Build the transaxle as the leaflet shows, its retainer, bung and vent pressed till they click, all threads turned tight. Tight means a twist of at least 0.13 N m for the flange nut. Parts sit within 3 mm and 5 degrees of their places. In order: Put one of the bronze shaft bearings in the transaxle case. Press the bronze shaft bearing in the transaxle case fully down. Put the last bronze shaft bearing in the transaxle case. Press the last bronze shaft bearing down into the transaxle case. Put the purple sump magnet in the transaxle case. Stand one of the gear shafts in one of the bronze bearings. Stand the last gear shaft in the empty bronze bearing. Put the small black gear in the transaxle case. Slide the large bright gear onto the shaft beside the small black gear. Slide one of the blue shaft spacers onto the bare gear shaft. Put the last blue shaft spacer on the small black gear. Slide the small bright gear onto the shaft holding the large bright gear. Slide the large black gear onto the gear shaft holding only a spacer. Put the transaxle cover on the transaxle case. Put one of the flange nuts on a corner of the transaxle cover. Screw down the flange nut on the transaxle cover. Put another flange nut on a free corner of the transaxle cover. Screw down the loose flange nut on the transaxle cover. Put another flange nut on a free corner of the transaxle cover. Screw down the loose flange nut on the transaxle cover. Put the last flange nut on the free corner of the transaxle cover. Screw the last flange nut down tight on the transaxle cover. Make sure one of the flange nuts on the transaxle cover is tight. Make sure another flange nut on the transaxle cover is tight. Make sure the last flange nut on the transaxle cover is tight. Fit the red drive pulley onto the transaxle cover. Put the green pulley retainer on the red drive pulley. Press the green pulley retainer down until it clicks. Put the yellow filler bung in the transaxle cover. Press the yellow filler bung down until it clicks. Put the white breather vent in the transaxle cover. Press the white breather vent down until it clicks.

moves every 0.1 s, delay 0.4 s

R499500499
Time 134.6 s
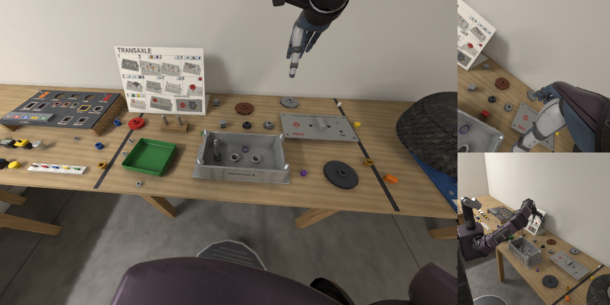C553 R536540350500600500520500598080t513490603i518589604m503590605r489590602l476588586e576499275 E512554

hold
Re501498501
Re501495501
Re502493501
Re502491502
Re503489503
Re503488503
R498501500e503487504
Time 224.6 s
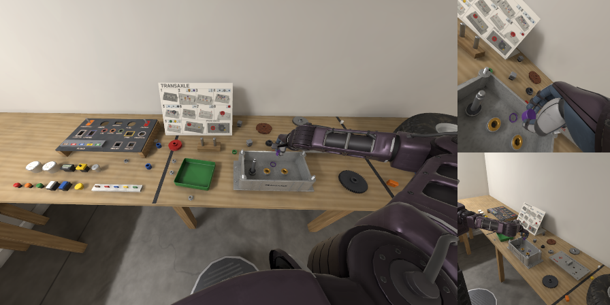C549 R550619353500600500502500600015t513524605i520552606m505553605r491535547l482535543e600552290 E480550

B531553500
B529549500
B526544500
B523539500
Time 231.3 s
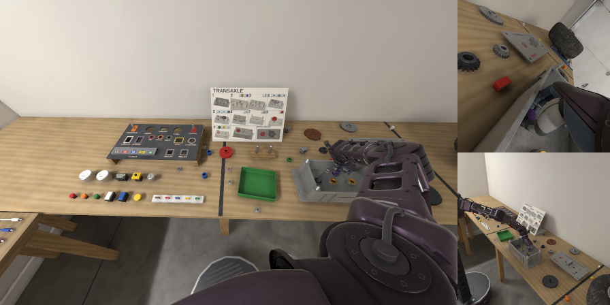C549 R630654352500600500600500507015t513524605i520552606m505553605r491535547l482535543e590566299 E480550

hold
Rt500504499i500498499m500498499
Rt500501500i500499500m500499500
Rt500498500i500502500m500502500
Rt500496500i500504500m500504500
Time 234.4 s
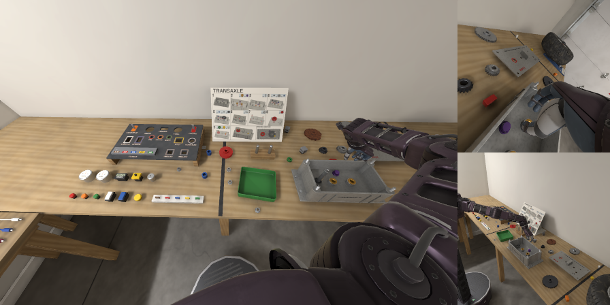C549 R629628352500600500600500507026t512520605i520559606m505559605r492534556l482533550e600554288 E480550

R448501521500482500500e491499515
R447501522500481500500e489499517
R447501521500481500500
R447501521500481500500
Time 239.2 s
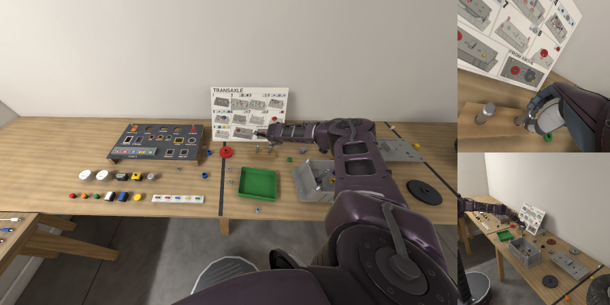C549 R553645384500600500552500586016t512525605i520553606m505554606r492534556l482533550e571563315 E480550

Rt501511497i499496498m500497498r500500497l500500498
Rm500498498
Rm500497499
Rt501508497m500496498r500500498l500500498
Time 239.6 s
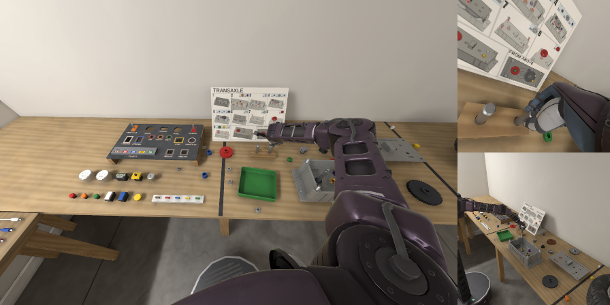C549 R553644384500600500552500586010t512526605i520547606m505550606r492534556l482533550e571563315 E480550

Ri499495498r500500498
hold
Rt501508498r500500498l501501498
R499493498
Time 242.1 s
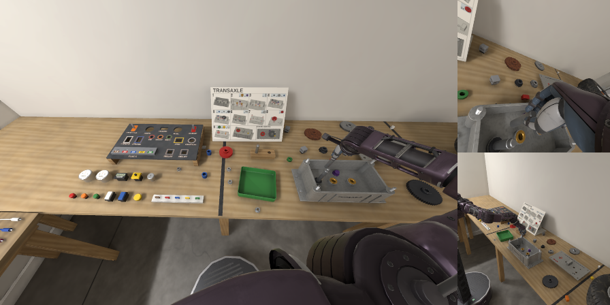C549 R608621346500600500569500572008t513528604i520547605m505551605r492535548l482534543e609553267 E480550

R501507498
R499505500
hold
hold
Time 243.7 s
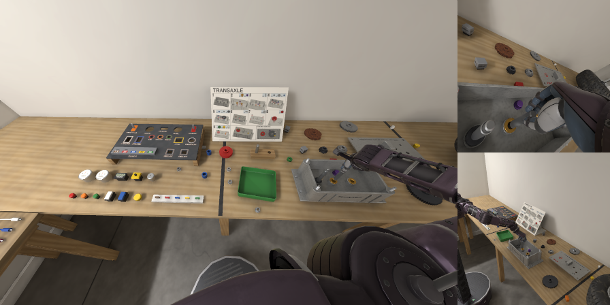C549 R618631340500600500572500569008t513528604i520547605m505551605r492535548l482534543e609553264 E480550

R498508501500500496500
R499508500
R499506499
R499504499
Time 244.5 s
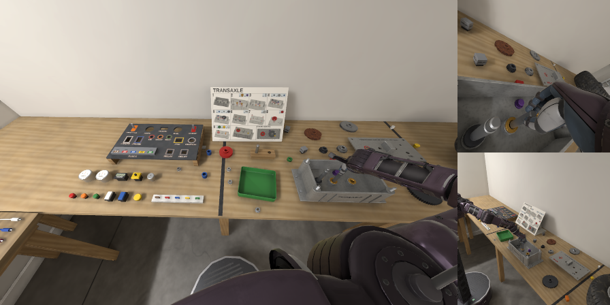C549 R618635340504600500572497569008t513528604i520547605m505551605r492535548l482534543e609554267 E480550

R499504499e499496507
R499509499
R499509500
R499505501
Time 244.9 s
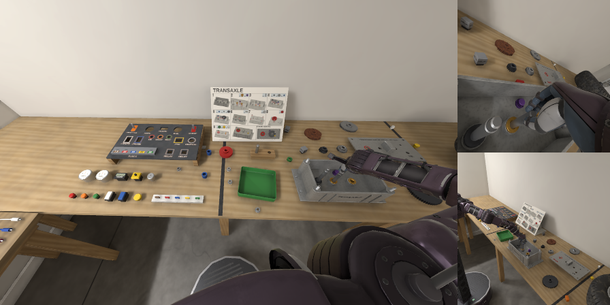C549 R618636340504600500572497569008t513528604i520547605m505551605r492535548l482534543e609554268 E480550

hold
R499500499
hold
hold
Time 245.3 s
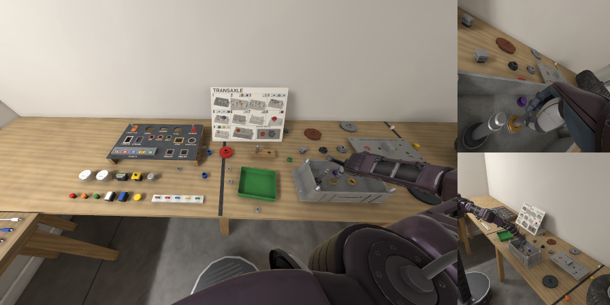C549 R618639340504600500572497569008t513528604i520547605m505551605r492535548l482534543e608553271 E480550

Rt501506498i499498499
Rt500502500i500499500m500499500
Rt500499500i500501500m500501500
Rt500497500i500503500m500503500
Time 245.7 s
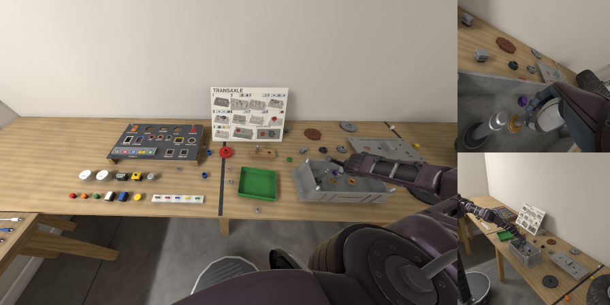C549 R618640340504600500572497569008t513528604i520547605m505551605r492535548l482534543e608553271 E480550

Rt500495500i500505500m500505500
Rt500495500i500509500m500506500r500499502l500499502
Rt500497500i500507500m500502500r500498503l500499504
Rr500499505l500499504
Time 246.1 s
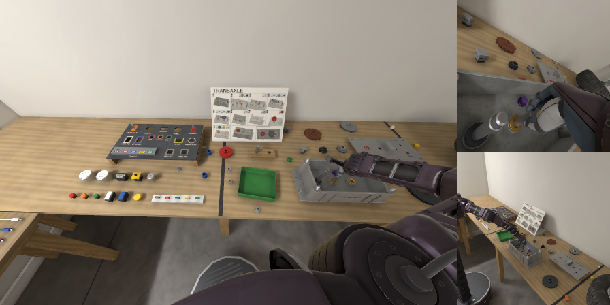C549 R618640340504600500572497569011t513527605i521548605m505552606r492535548l482534543e608553271 E480550

R498498500
R498491500r500500503
R499482499l500500501
R499477499r500500502l500500501
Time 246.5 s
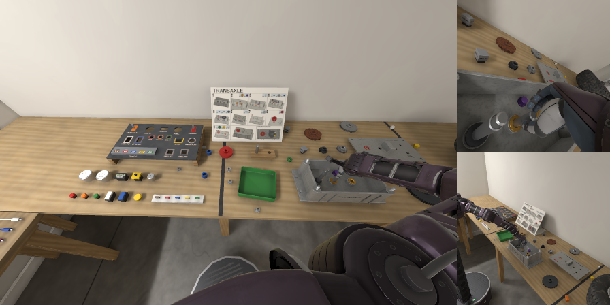C549 R618640340504600500572497569022t513522605i520556605m505557606r492534551l482533546e608553271 E480550

R499476499l500500501
R499480500l500500501
R499486500l501500501
R499493500
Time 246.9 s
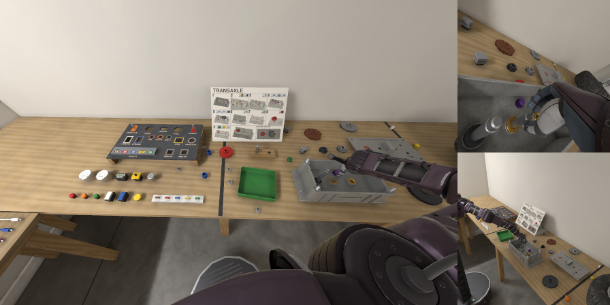C549 R618635340504600500572497569022t513522605i520557605m505556605r492534554l482533548e608553269 E480550

R499497500
hold
hold
hold
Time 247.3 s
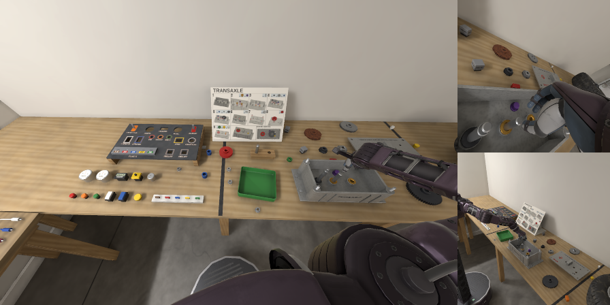C549 R618627340504600500572497569022t513522605i520557605m505556605r492534556l482533549e610552264 E480550

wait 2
R488496506500496500500t500497500i499503500m500503500
R477492512500492500500
R465490519500488500500
R456490523500485501500i500501500
R451496526500483501500
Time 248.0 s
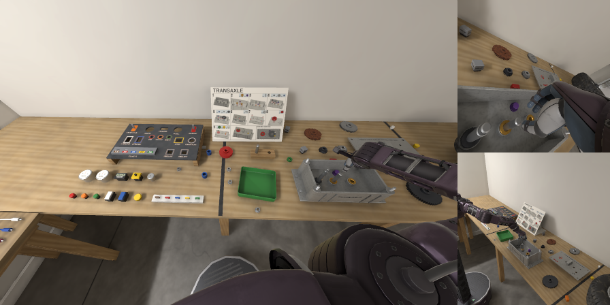C549 R618627340504600500572497570022t513522605i520557605m505556605r492534556l482533550e610552264 E480550

R450502527500482501500
R450504528499482500500
R450504527499482500500
R449504527500482501500
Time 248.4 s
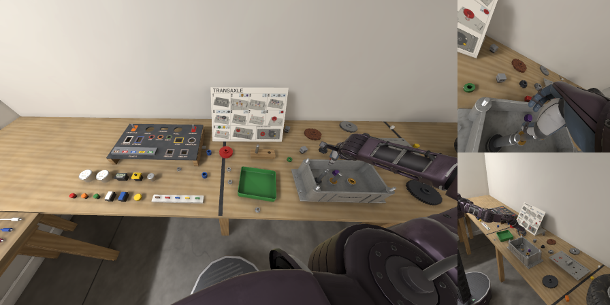C549 R602623348503600501557497582027t513519605i520560605m505559605r492534556l482533550e609551269 E480550

R450504527500482501500
R449504527500482501500
R449504527500482501500e477500534
R450504526500482501500
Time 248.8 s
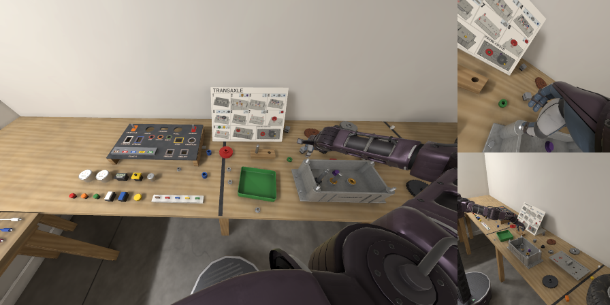C549 R581625360503600501533499594027t513519605i520560605m505559606r492534556l482533550e604552282 E480550

R451503526500483500500
R453504524500483500500
R457504522500485501500
R465504519500487501500
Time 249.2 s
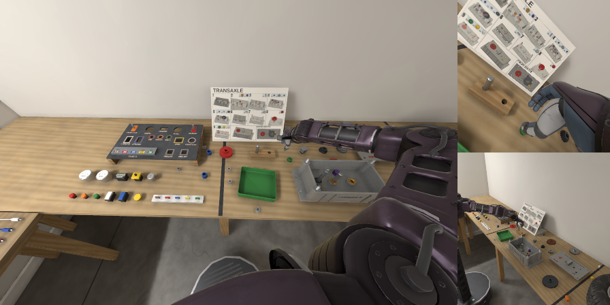C549 R560627372501600501507499600027t513519605i520560605m505559606r492534556l482533550e595554297 E480550

R474505514500490500500
R484507507500494500500
R492508502
R497506500
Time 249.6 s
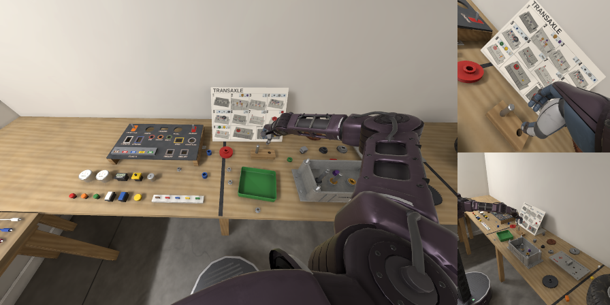C549 R541629382500600500484500599027t513519605i520560605m505559606r492534556l482533550e583555309 E480550

R499503499
hold
hold
R500500499
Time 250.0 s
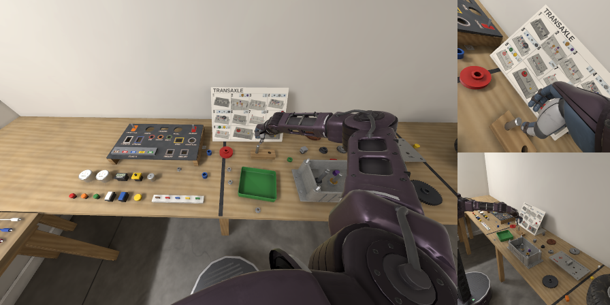C549 R535633385500600500476500597027t513519605i520560605m505559606r492534556l482533550e576557314 E480550

hold
hold
hold
hold
hold
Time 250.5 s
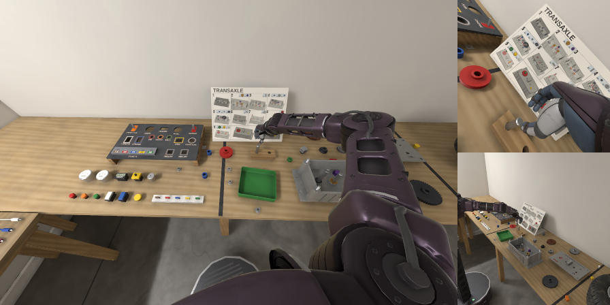C549 R535633385500600500477500597027t513519605i520560605m505559606r492534556l482533550e575558314 E480550

hold
R499499498
R500499497
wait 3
R500508498
R500516498
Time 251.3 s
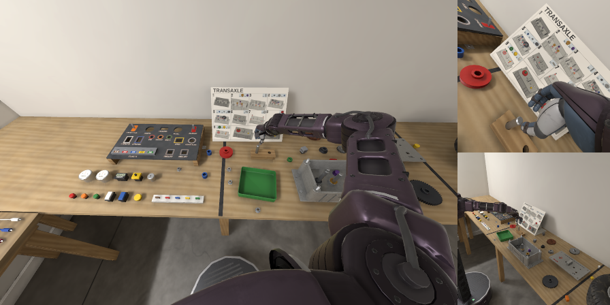C549 R535633385500600500477500597027t513519605i520560605m505559606r492534556l482533550e576558314 E480550

R500519498
R500518499
R500515499
R499511499
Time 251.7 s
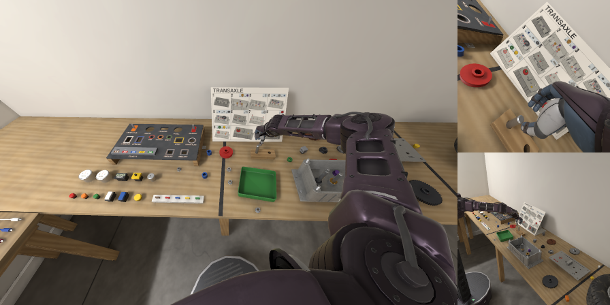C549 R536636384500600500477500597027t513519605i520560605m505559606r492534556l482533550e575558314 E480550

R499506498
R500503499
R500501499
hold
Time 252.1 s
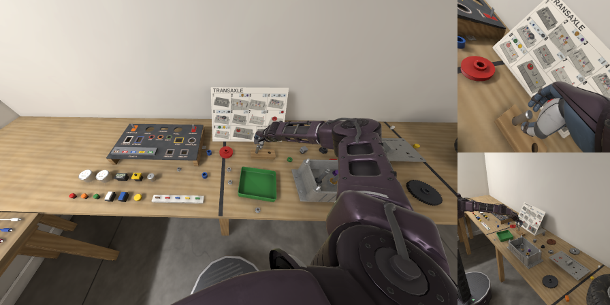C549 R536643384500600500477500597027t513519605i520560605m505559606r492534556l482533550e573562315 E480550

hold
Rt500506500i500495500m500494500
hold
Rt500506500i500495500m500494500
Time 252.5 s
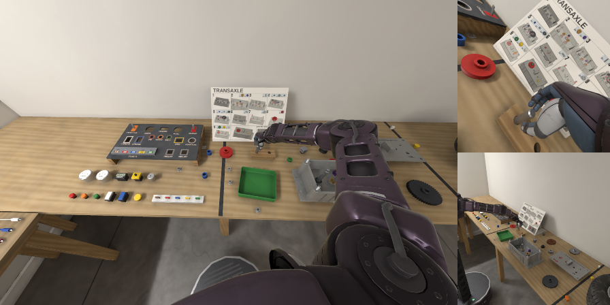C549 R536645384500600500477500597027t513519605i520560605m505559606r492534556l482533550e572564315 E480550

Rt500505500i500495500m500494500
Rt500505500i500495500m500494500
Rt500505500i500495500m500494500
Rt500500499m500498500
Rt500505498i500498499m500498498r500500499
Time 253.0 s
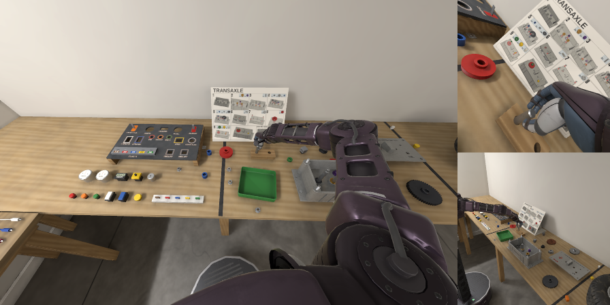C549 R536645384500600500477500597016t513525605i520554605m505553606r492534556l482533550e572564315 E480550

Rt501510497i499497499m500497498r500500497l500500498
hold
Ri499496499l500500498
Rt501507498i499495498m500496498r500500498l500500498
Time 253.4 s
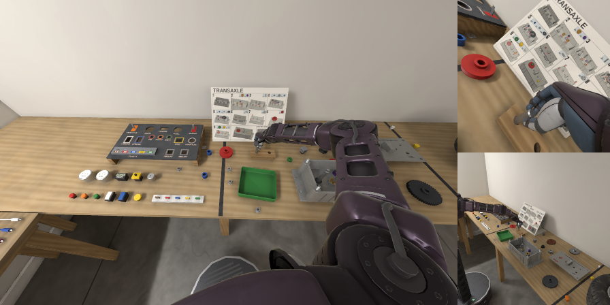C549 R536645384500600500477500597011t513526605i520551606m505549606r492534556l482533550e572564315 E480550

Rr500500498
R499498499r500500498l500500498
R499489498e503491500
R499479498r500500498l500501498
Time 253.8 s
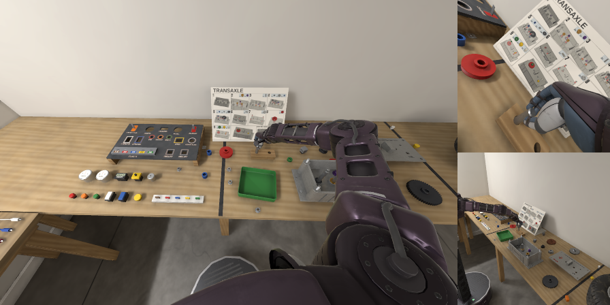C549 R536645384500600500477500597009t513528604i520552606m505549606r492534553l482533547e572564315 E480550

R500471499
R499467499
R499470498m499497499r499501499l500501499
R499477498
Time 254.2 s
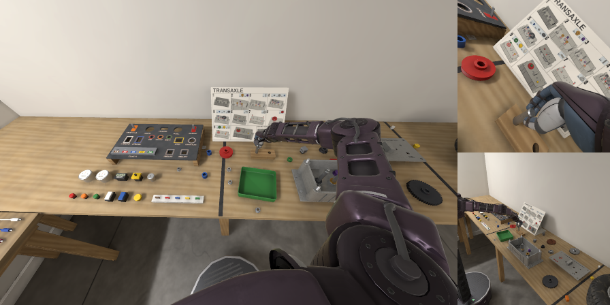C549 R536642384500600500477500597009t513528604i520551605m506548605r492534551l482533545e573562315 E480550

R499484499
R499489499
R499493499
R499495499
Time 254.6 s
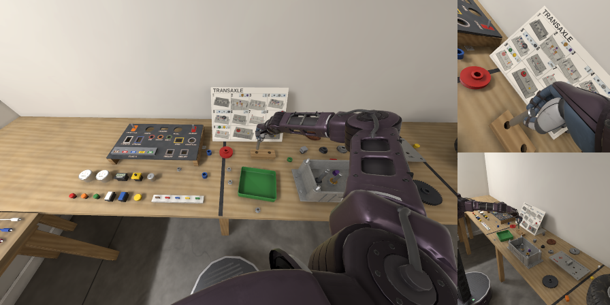C549 R536630384500600500477500597009t513528604i520551605m505548605r492534549l482534544e577556313 E480550

hold
hold
hold
B499498500
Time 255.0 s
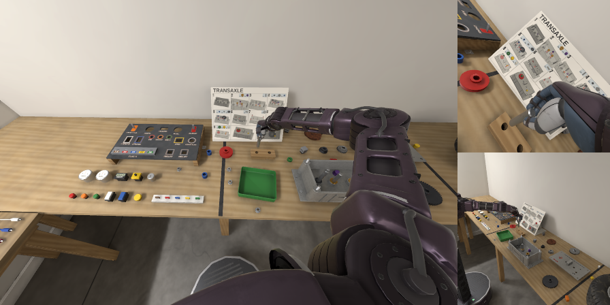C549 R536626384500600500477500597009t513528604i520551605m505548605r491535549l482535543e578554312 E480550

B497491500
B493482500
B490473500
R504499498 B487465500
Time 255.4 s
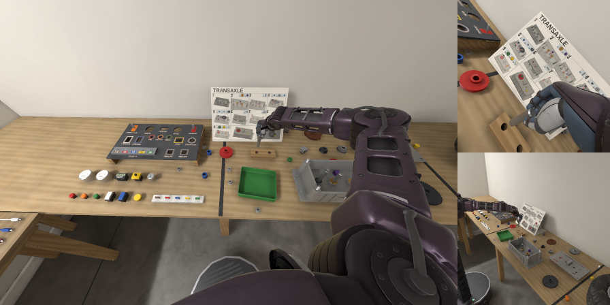C549 R536626384500600500477500597009t513528604i520551605m505548605r491535549l482535543e578554312 E480550

B484457500
Rt500508498m500498499r500501499 B481451501
B480448501
B479445500
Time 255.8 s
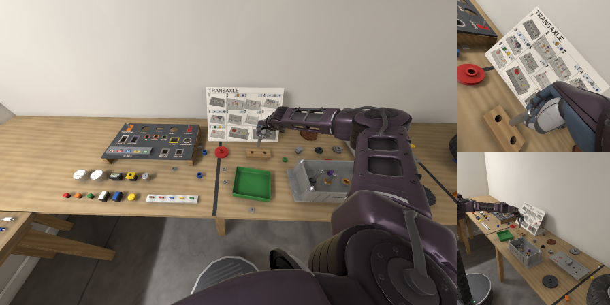C549 R536626384500600500477500597009t513528604i520551605m505548605r491535549l482535543e577554312 E480550

B479443500
B479444500
B480447500
B481451500
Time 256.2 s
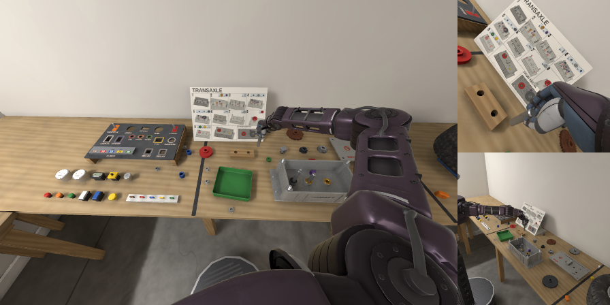C549 R536626384500600500477500597009t512528605i520551605m505548605r491535548l482535543e575554312 E480550

B483456500
B486462500
B489471501
B492479501
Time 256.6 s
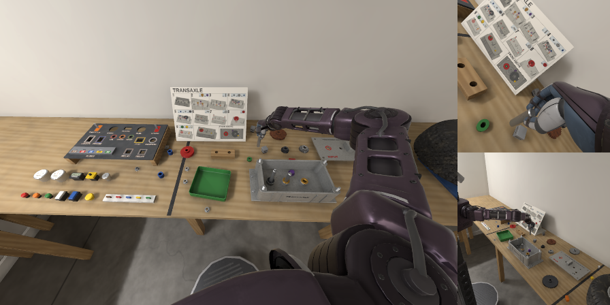C549 R535626384500600500477500597009t512528605i520551605m505548605r491535548l482535543e575554312 E480550

B495488500
hold
hold
hold
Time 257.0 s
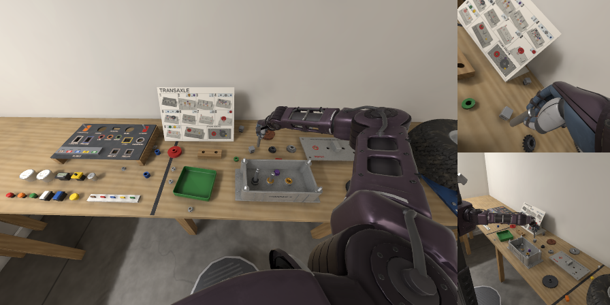C549 R535626384500600500477500597009t512528605i520551605m505548605r491535548l482535543e576554312 E480550

hold
hold
hold
hold
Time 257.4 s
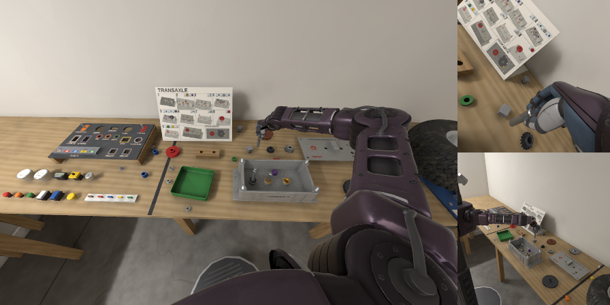C549 R535626384500600500477500597009t512528605i520551605m505548605r491535548l482535543e578554313 E480550

hold
R505495489500502500500
R513491478500503500500
R520487466500505500500
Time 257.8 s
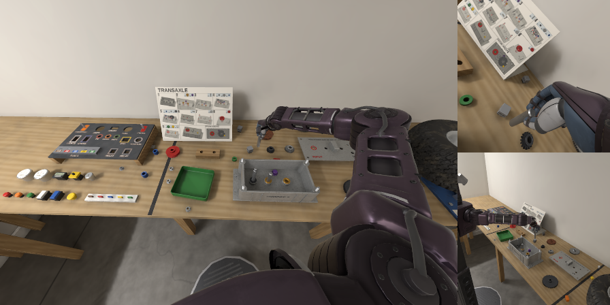C549 R536626384500600500477500597009t512528605i520551605m505548605r491535548l482535543e578554312 E480550

R525485458500506500500
R528484454500507500500
R528486453500507500500
R528496453500507500500
